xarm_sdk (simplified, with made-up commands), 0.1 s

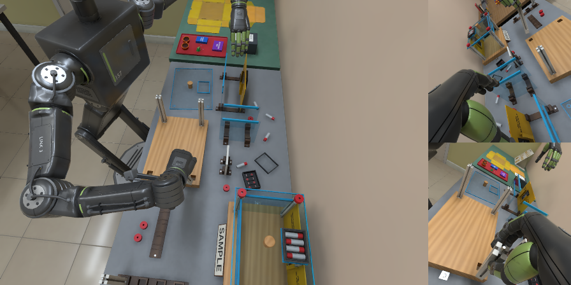R 409 -231 222, -18 16 -97, -16 97 19, 16, tips 15 28 124, 23 60 125, 5 59 125, -10 43 56, -22 42 51. L 390 333 314, 4 -7 -100, -42 90 -8, 96, tips 15 12 123, 21 -106 124, 4 -106 125, -13 -107 122, -28 -104 102. Base. Camera 635 -506 892, -19 52 -83, 92 39 3
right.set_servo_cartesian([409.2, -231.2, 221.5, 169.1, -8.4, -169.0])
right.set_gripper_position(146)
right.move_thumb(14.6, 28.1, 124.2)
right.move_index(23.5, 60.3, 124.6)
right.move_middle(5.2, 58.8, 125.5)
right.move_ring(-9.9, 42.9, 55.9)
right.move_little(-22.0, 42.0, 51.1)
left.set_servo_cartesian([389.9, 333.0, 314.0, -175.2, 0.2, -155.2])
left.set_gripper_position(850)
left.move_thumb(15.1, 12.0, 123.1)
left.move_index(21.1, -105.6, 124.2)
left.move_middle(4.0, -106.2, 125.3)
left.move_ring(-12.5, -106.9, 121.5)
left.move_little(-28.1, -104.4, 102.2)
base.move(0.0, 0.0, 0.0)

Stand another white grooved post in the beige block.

right.set_servo_cartesian([407.3, -205.6, 210.6, 168.6, -7.0, -162.5])
right.set_gripper_position(18)
right.move_thumb(14.5, 46.9, 118.3)
right.move_index(21.9, 53.9, 122.6)
right.move_middle(5.5, 47.1, 120.1)
right.move_ring(-10.0, 43.2, 55.7)
right.move_little(-21.6, 42.1, 51.2)
left.set_servo_cartesian([389.9, 333.2, 313.9, -175.3, 0.2, -155.2])
base.move(0.0, -0.1, 0.0)
